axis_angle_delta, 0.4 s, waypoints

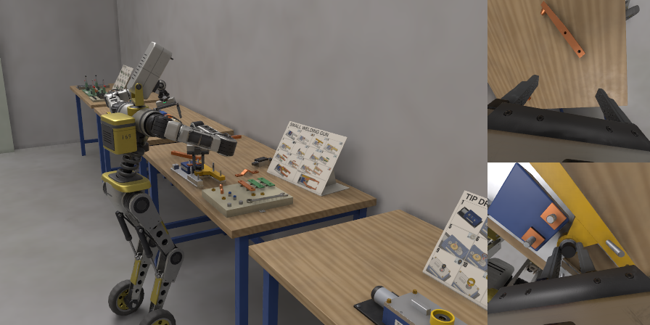R 297 -124 911, 0 0 -100, 79 -61 0, 30. L 434 383 1060, 19 -17 -97, -76 60 -26, 110. Base. Camera -953 -2074 1664, 59 75 -30, 78 -62 0

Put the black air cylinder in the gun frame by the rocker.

right position: 0.1 0.0 0.8; rotation: -0.16 -0.58 -0.80 0.4; gripper: 3.8
left position: 0.0 0.0 0.0
base: 0.0 0.0 0.0
